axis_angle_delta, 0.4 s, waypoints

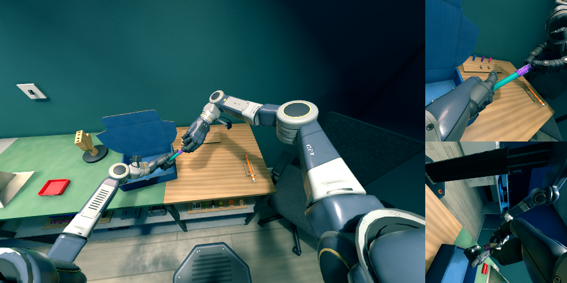R 503 73 1022, 0 72 -69, -98 12 13, 6, tips 14 36 124, 24 58 125, 6 56 125, -10 43 56, -22 42 51. L 482 121 904, -19 -85 -49, -98 18 7, 0, tips 54 -100 78, 23 -46 56, 5 -43 52, -12 -41 48, -28 -39 51. Base. Head -5 48. Camera 113 -6 1484, 66 -6 -74, -9 -100 0

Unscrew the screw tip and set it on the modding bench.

right position: 0.0 -0.1 -0.1; rotation: -0.02 0.73 -0.69 10.9; gripper: 1.3; thumb: 0.0 -0.4 0.0; index: 0.0 0.5 0.0; middle: 0.0 0.4 0.0; ring: 0.0 0.0 0.0; little: 0.1 -0.1 0.1
left position: 0.0 0.0 0.0; rotation: -1.00 -0.03 -0.06 0.5; thumb: 0.0 0.0 0.0; index: 0.0 0.0 0.0; middle: 0.0 -0.2 0.1; ring: 0.0 0.0 0.1; little: 0.0 -0.1 0.1
base: 0.0 0.0 0.0
head: 0.1 -0.1
